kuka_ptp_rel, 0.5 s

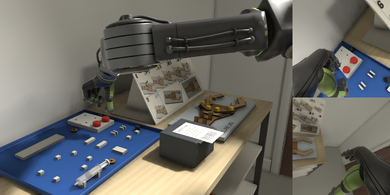R joints 115 46 -76 128 -93 99 -100, 381 -138 362, 0 0 -100, 100 0 0, 96, tips 15 -12 123, 21 106 124, 4 106 125, -13 107 122, -28 104 102. L joints 44 84 -58 94 58 -46 44, 470 529 78, 0 0 -100, -93 -36 0, 18, tips 17 -23 107, 17 -70 108, 6 -43 74, -10 -40 66, -21 -40 60. Torso joints 417. Base. Camera -465 675 450, 90 -28 -33, -29 -96 0

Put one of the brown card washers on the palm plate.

R: PTP_REL {A1 0.09, A2 0.10, A3 0.09, A4 0.02, A5 0.13, A6 0.05, A7 -0.05}
L: PTP_REL {A1 6.04, A2 -8.30, A3 -4.59, A4 -23.25, A5 5.62, A6 3.00, A7 -8.69}
L: GRIP(18.6)
